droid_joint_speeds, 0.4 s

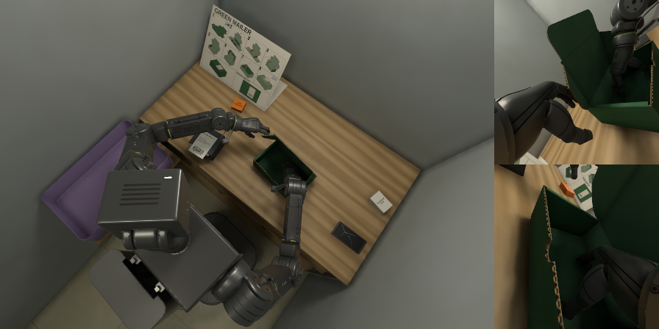R joints 20 15 -40 88 29 -56 -8, 499 -26 33, 2 1 -100, 72 70 2, 81, tips 13 -6 103, 20 88 104, 5 89 105, -8 34 56, -18 33 50. L joints 19 46 -35 100 76 -30 -32, 525 157 139, 30 -32 -90, -61 66 -44, 52, tips 12 -8 105, 20 -74 105, 5 -71 106, -8 -33 56, -18 -33 50. Torso joints 805. Base. Camera 131 -141 1223, 23 22 -95, 70 -72 1

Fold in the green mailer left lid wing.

[0.00, 0.00, 0.00, 0.00, 0.00, 0.00, 0.00, 0.02, 0.003, 0.000, 0.000, 0.000, 0.000, 0.000, 0.000, 0.000, 0.000, 0.000, 0.000, 0.000, 0.000, 0.000, 0.000, -0.04, -0.04, -0.02, 0.05, 0.07, 0.16, -0.08, 0.38, 0.000, 0.000, 0.000, -0.001, 0.003, 0.002, 0.000, 0.000, 0.000, 0.000, 0.000, 0.000, 0.000, 0.000, 0.000, 0.000, 0.000, 0.000, 0.000]
